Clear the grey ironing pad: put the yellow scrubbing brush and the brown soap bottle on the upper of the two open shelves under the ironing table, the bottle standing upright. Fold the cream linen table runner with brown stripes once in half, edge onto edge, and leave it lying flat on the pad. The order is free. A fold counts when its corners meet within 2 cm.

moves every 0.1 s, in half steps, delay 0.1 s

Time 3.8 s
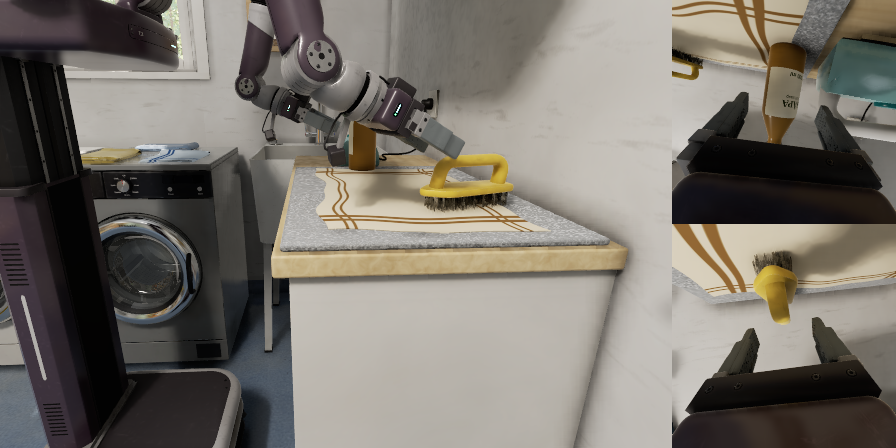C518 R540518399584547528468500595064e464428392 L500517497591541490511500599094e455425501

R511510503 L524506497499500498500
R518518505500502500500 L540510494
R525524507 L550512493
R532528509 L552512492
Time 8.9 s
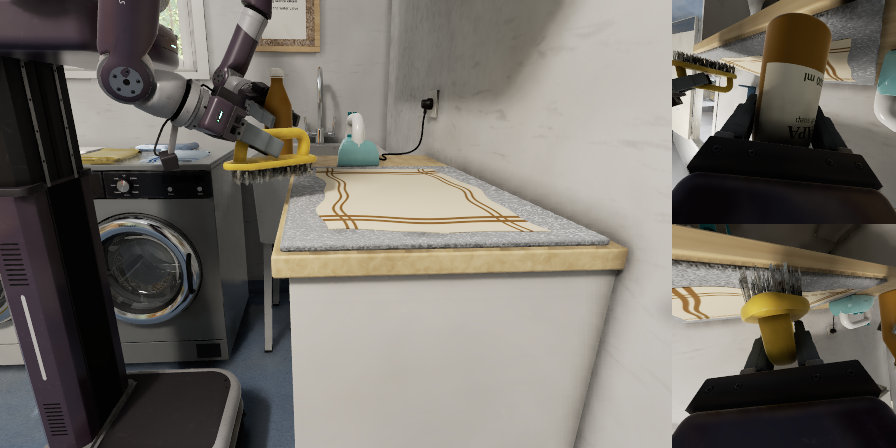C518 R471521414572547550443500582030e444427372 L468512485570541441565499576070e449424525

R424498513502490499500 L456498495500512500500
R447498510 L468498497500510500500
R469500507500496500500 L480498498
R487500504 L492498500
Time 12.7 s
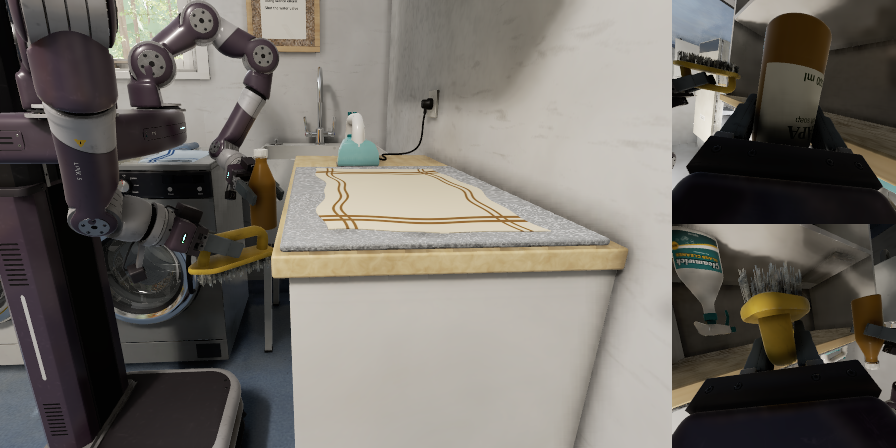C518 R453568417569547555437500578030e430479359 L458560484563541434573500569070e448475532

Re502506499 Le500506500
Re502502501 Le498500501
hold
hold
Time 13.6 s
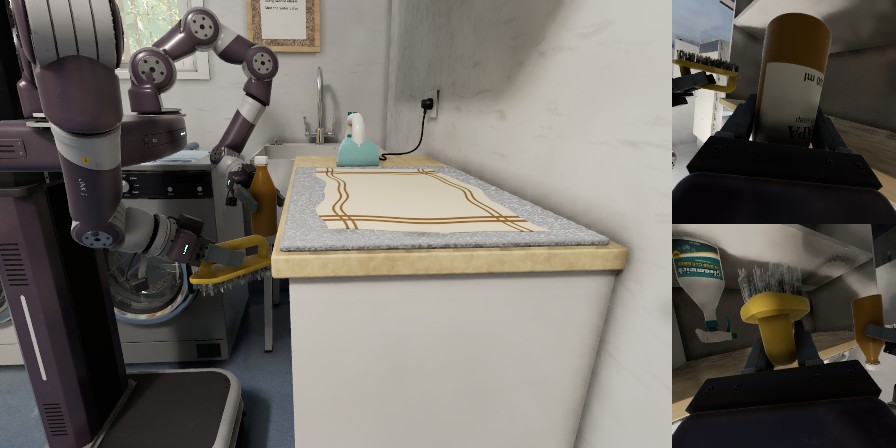C518 R453572418569547554438500579030e431483360 L458564484563541434572500569070e448478532

R504584526500510500500 L503566503500490500500
R505596530500512500500 L503578503502490499500
R504600532498512501500 L505582503502490499500
R506598532498512501500 L506584505501488502500
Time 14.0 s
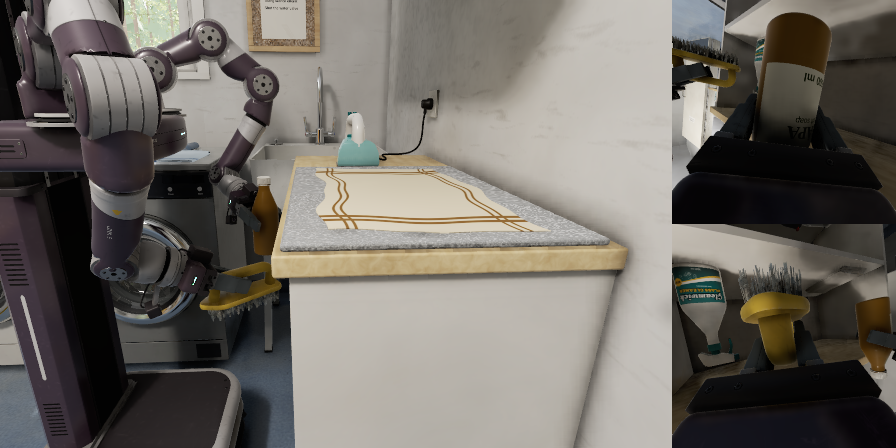C518 R455590423573546550444500583030e435503369 L460578484568540438567500574070e448493529

R518594530499514502500 L506584505501486502500
R533586532499518502500 L510582505500486500500
R556566531498522501500 L523576508500482500500
R574542530498524501500 L538568509502478501500
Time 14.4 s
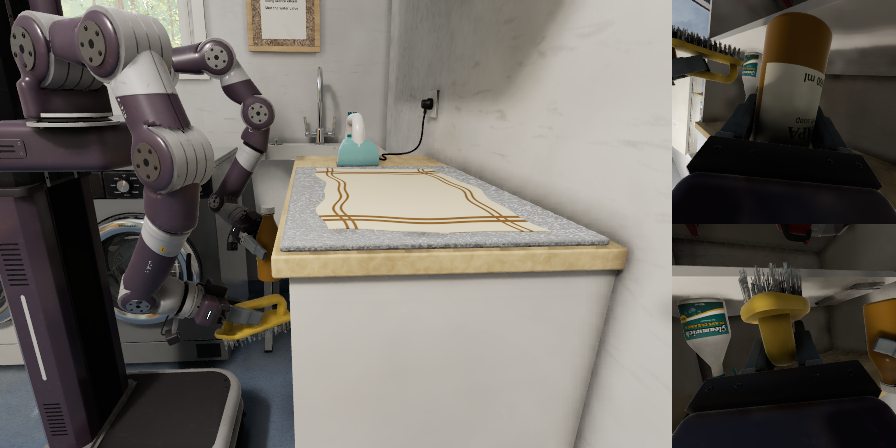C518 R459611430578547542453500588030e442522393 L462596484573540445560500580070e445510523

R587522525500522500500 L555552510502472501500
R593508524500522500500 L569534512502468501500
R594502521500524500500 L577516512502468501500
R594500521500524500500 L579504511500468500500
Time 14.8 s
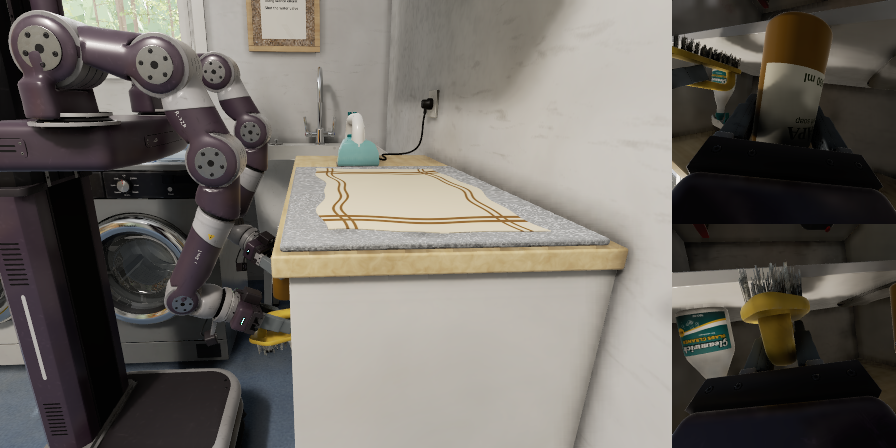C518 R479618436584547527469500595030e449524424 L476609487583541462542500591070e445520507

R594500521500524500500 L581500511499468498500
R594500519500522500500 L579502511500468500500
R587502519500520500500 L568504510500472500500
R576504516500518500500 L553508509500478500500
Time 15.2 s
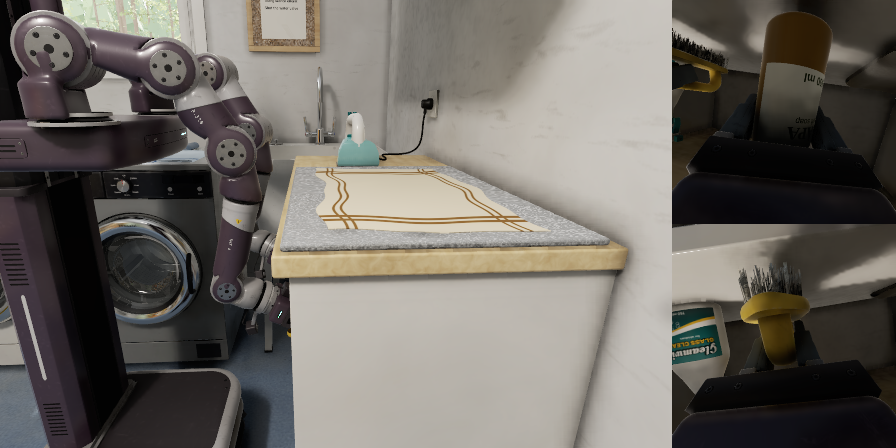C518 R497619439587547514484500599030e450523432 L491611489589540479522500597070e446519499

R550512512500512500500 L531512505500486500500
R523518506500506500500 L513514502
R507512502 L502508499
hold
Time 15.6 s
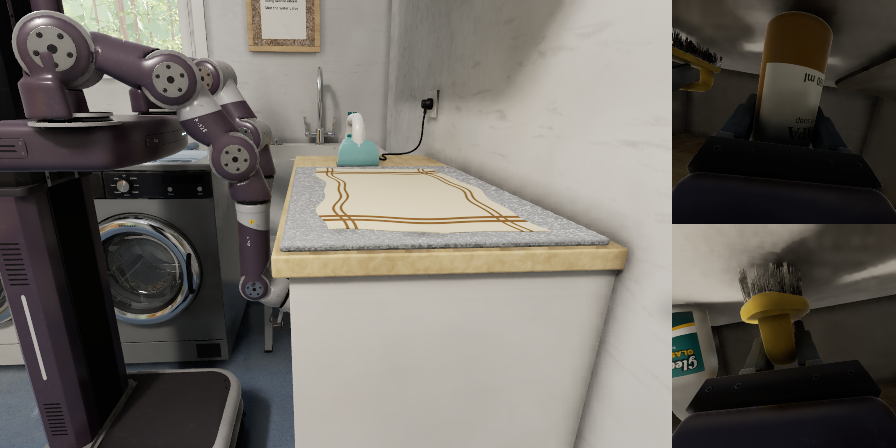C518 R508622442588547506493500600030e449527436 L499615490591540489512500599070e445522496

hold
hold
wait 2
R500496500 L500494500
L501494498
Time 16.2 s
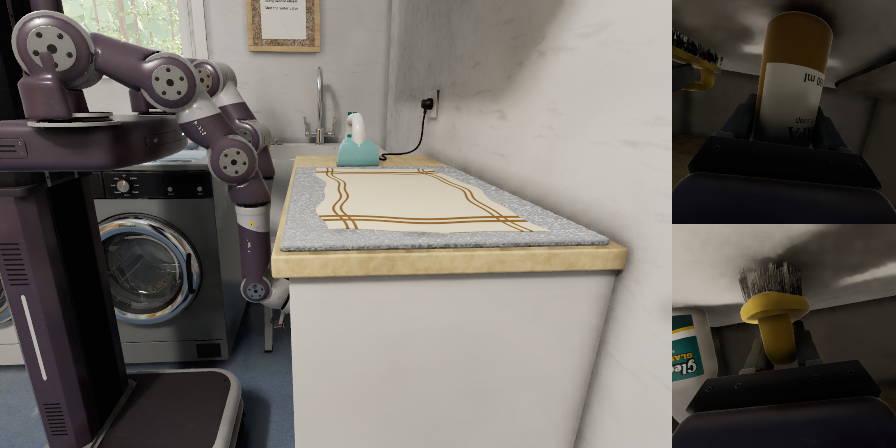C518 R509623442588547506493500600030e449527436 L499615490591540489512500599070e445523496

R500498500
R500498500
hold
hold
R498498499 L498498501
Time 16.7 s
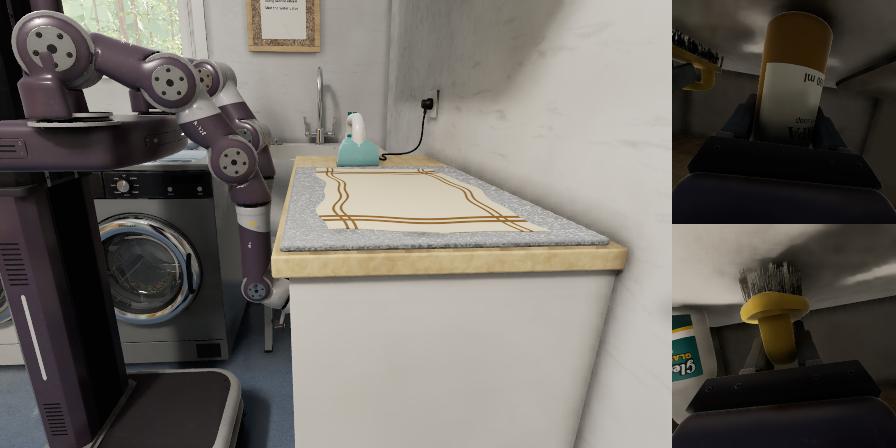C518 R509623442588547506493500600030e449527436 L499615490591541489512500599070e445523496

R498502499 L498500501
R498506501 L498502501
R498506501 L498502501
R498504501 L498502501
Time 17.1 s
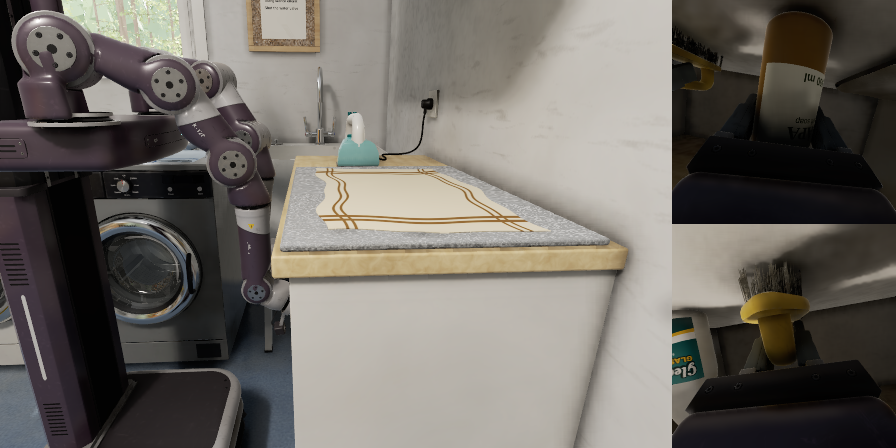C518 R509624442588547506493500600030e448528435 L499616490591540489512500599070e445524496

R498504501 L498502499
R498506501 L498502499
R498506499 L498504499
hold
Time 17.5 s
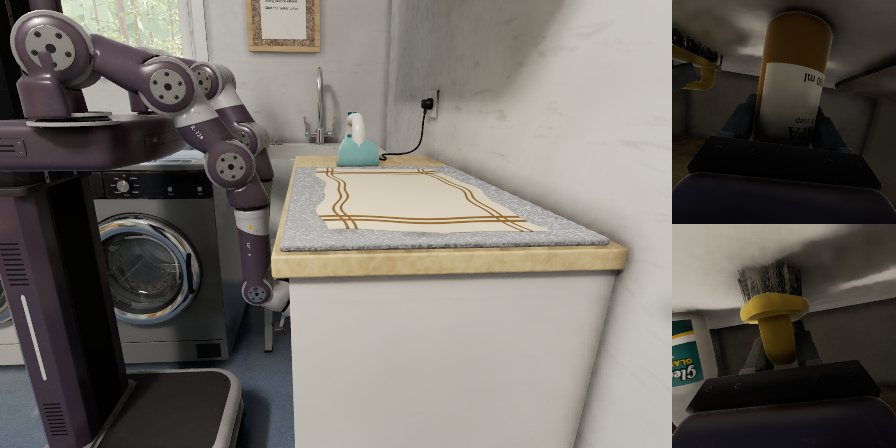C518 R509625442588547506493500600030e448529435 L499616490591540490512500599070e444525496

hold
R500500500 L500498500500500500500
hold
hold
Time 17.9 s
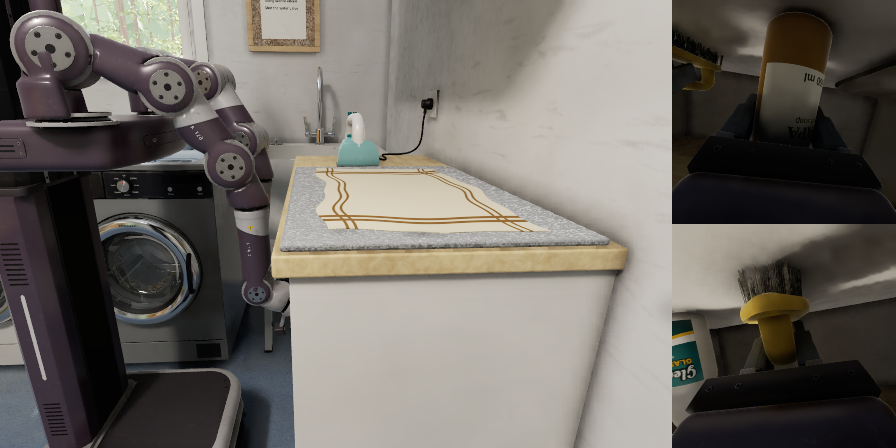C518 R509625442588547506493500600030e448529435 L499616490591540490512499599070e444525496

hold
hold
R498498501 L498496501
hold
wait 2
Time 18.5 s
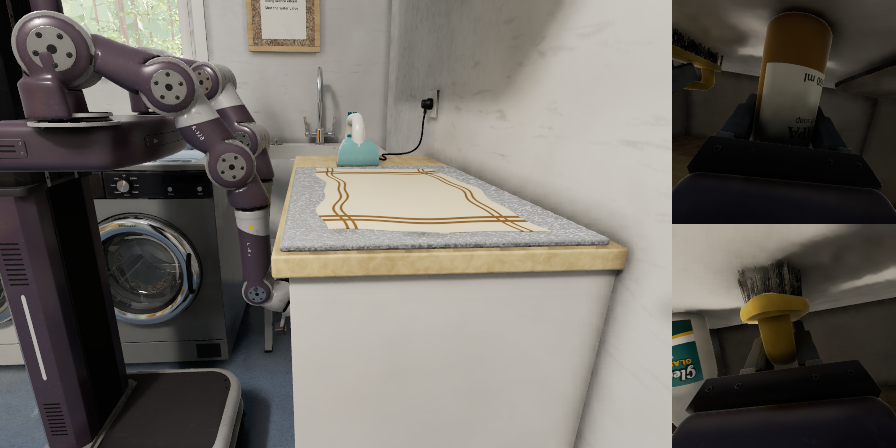C518 R509625442588547506493500600030e448529435 L499616490591540490512499599070e444524496

hold
hold
hold
hold
R498498501500500500536 L498498501500500500524
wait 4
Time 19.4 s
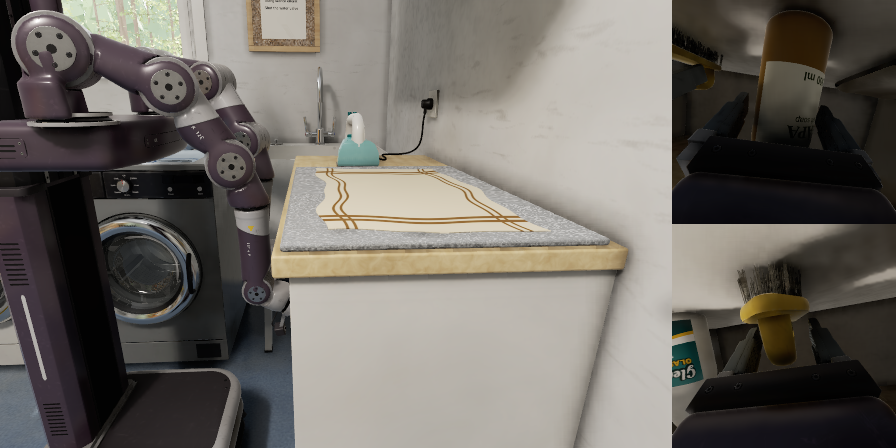C518 R509625442588547506493500600066e448529435 L499616490591540490512499599094e444524496

Le506500498
hold
L498498499498500501500
Le527498492
Le525498492
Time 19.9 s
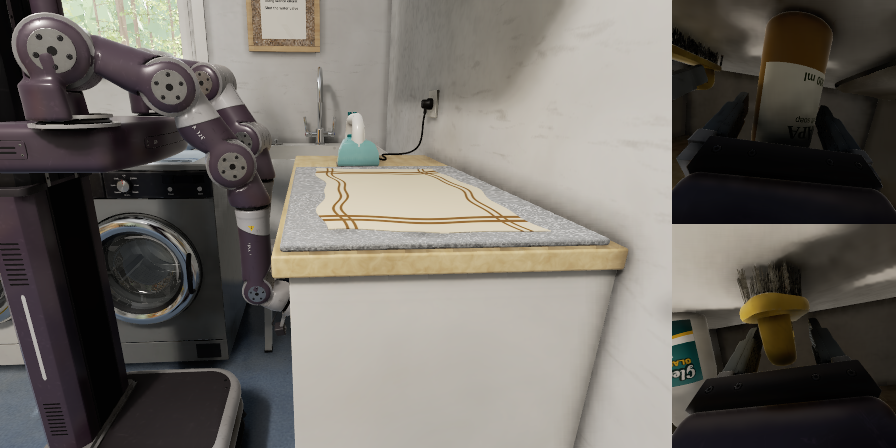C518 R509625442588547506493500600066e448529435 L499616490591540489512500599094e445524496

hold
R498498499 L498498501501500502500
R484498496500500506500 L488500502502500506500
R465496496498500513500 L476502503501500510500
R442488495498498521500 L458498505501500518500
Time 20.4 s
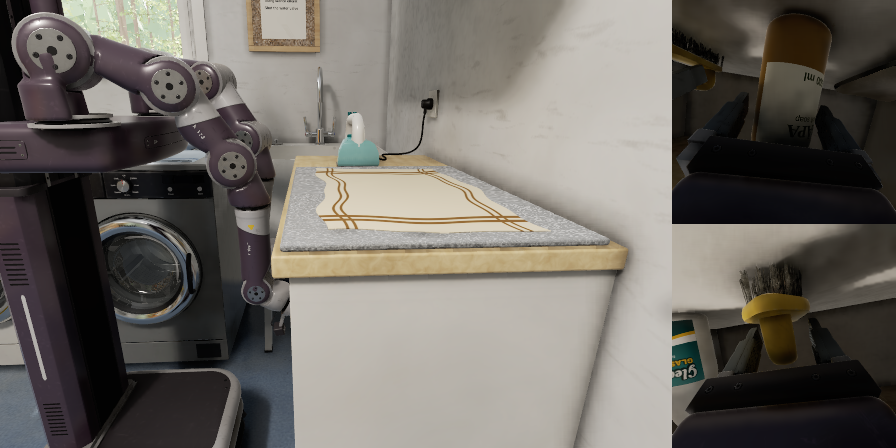C518 R508625442587548506493500600066e449528436 L498616490590542490512500599094e446523496

R424480492497496530500 L439494506502500527500
R408470486497494537500 L424486505504502532500
R399466483496492541500 L415480503505506536500
R401468478493490546500 L418476500507508542500
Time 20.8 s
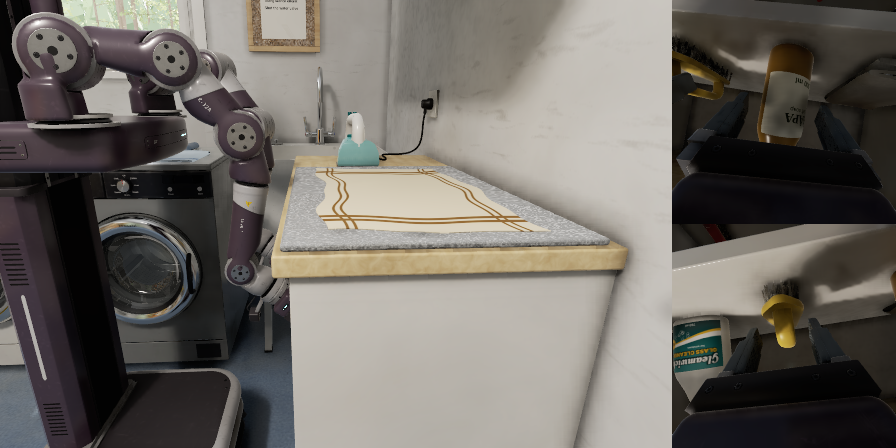C518 R490620440573568508489500599066e454509438 L483615491579561490513501599094e449510494

R408470474492490550500 L429474499507508544500
R410464465492492550500 L436472497508508546500e548422487
R410454459492496550500 L440468495508510546500e566428482
R420444451496510547500e514448479 L440456495510510545500e552420480
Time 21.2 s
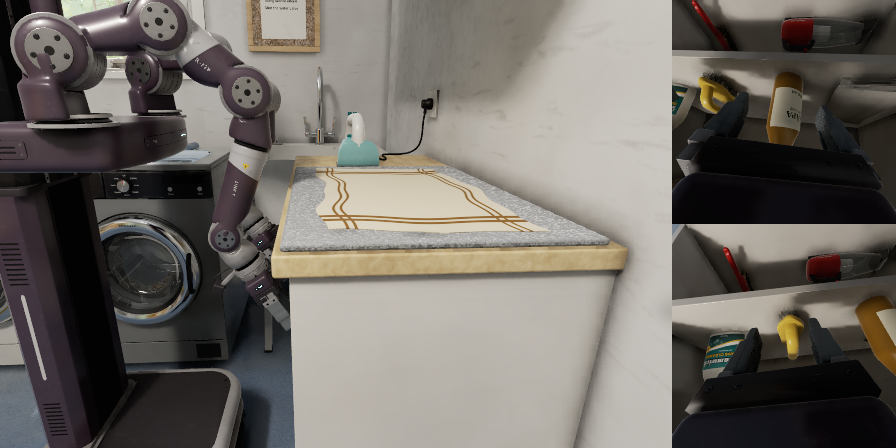C518 R470612433544590507483500599066e459490432 L469609491555583489518501598094e458494491

R434436447498526542500e516412455 L439446494510508545500e524452489
R454434447504540532500 L445438492505498544500
R473438452505548522500 L447426491503486543500
R487436452504552513500 L464420490499472532500
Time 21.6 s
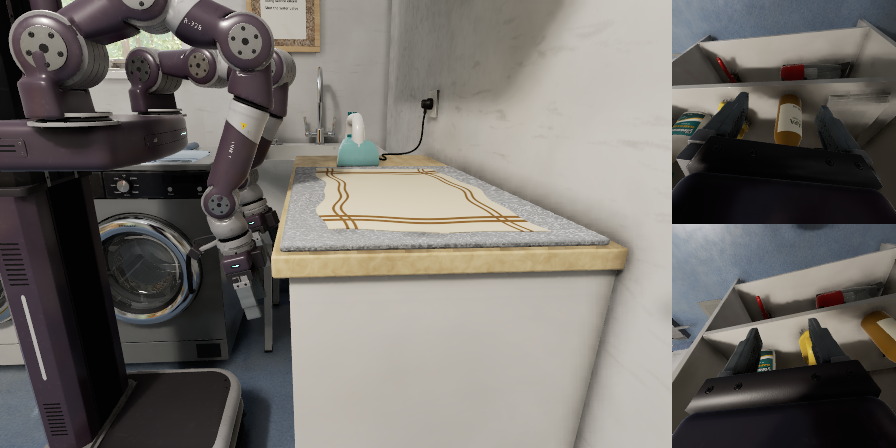C518 R458599423519598502505497600066e461473422 L457597489525596493519502598094e461473487

R493432450504554511500 L477422492498462521500
R496428447503554510500 L487416491499458517500
R496426447502554508500 L490410488499458517500
R496426445503554510500 L490408488498460515500
